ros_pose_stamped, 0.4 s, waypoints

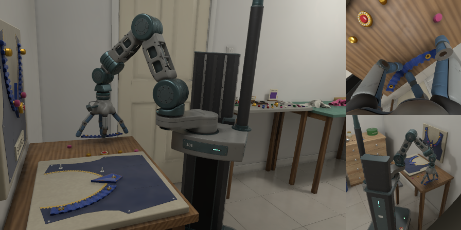R 172 -426 44, 0 0 -100, -71 -71 0, 18, tips 0 -16 157, 106 0 151, 0 21 157, -106 0 151. Base. Camera 1093 221 400, -92 -32 -22, -34 94 6
pose: {position: {x: 0.1723, y: -0.4264, z: 0.0443}, orientation: {x: -0.924, y: 0.382, z: 0.000, w: 0.002}}
gripper: {position: 0.0176}
thumb: {thumb_x: 0.0000, thumb_y: -0.0156, thumb_z: 0.1574}
index: {index_x: 0.1061, index_y: 0.0000, index_z: 0.1512}
middle: {middle_x: 0.0000, middle_y: 0.0209, middle_z: 0.1570}
ring: {ring_x: -0.1061, ring_y: 0.0000, ring_z: 0.1512}
base: {forward: 0.0000, left: 0.0000, turn_left: 0.000}

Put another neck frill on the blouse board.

pose: {position: {x: 0.2173, y: -0.4050, z: 0.0834}, orientation: {x: -0.983, y: 0.183, z: -0.001, w: 0.000}}
gripper: {position: 0.0024}
thumb: {thumb_x: 0.0000, thumb_y: -0.0111, thumb_z: 0.1555}
index: {index_x: 0.1060, index_y: 0.0000, index_z: 0.1512}
middle: {middle_x: 0.0000, middle_y: 0.0139, middle_z: 0.1541}
ring: {ring_x: -0.1059, ring_y: 0.0000, ring_z: 0.1513}
